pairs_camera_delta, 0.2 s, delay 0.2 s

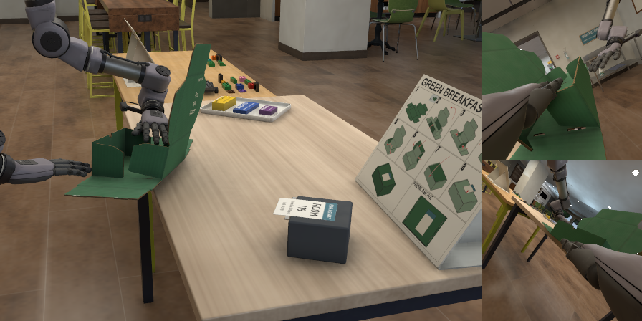R -438 85 1319, 26 78 58, 67 -57 48, 30, tips 56 104 74, 30 143 97, 5 153 102, -20 145 98, -44 122 85. L -255 -14 1539, -6 99 -16, -30 13 94, 30, tips 56 -104 74, 30 -144 97, 5 -154 101, -20 -145 98, -44 -122 85. Base. Camera 1345, 1 -94 -35

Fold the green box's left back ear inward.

R: position x=+36 y=+4 z=-12 rotation rx=-0.3 ry=-3.9 rz=-1.6 grip=+1 thumb thumb_x=+0 thumb_y=-1 thumb_z=+0 index index_x=+0 index_y=+0 index_z=+0 middle middle_x=+0 middle_y=+0 middle_z=+0 ring ring_x=+0 ring_y=+0 ring_z=-1 little little_x=+0 little_y=+0 little_z=+0 | L: position x=-3 y=+10 z=-1 rotation rx=+0.1 ry=-0.1 rz=-0.4 grip=-1 thumb thumb_x=-3 thumb_y=-1 thumb_z=+1 index index_x=+0 index_y=+1 index_z=+0 middle middle_x=+0 middle_y=-1 middle_z=+0 ring ring_x=+0 ring_y=+0 ring_z=-1 little little_x=+0 little_y=+0 little_z=+0 | base forward=+0 left=+0 turn_left=+0.0
